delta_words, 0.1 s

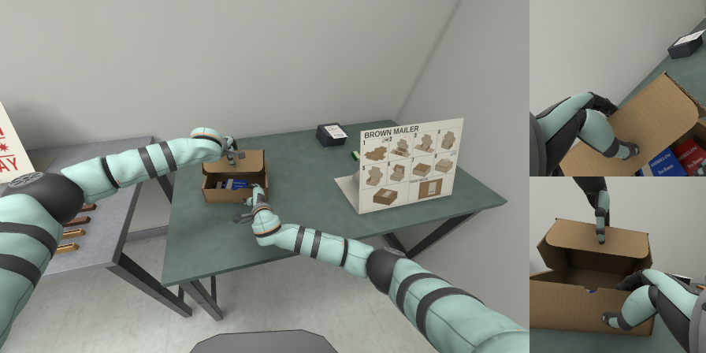R -63 532 440, -55 64 53, 33 -42 84, 29, tips 12 19 104, 18 61 106, 4 60 105. L -105 418 517, 16 96 24, 3 24 -97, 50, tips 13 -6 104, 18 -67 105, 4 -70 105. Base. Head -2 39. Camera 596, 0 71 71, 100 -1 0

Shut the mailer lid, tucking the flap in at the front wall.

R right 0 close 1t500501500i499498499m500500500 L right 1 down 11 away 9 tipnear 6 open 5t499501500i500495500m500496500 B500500500
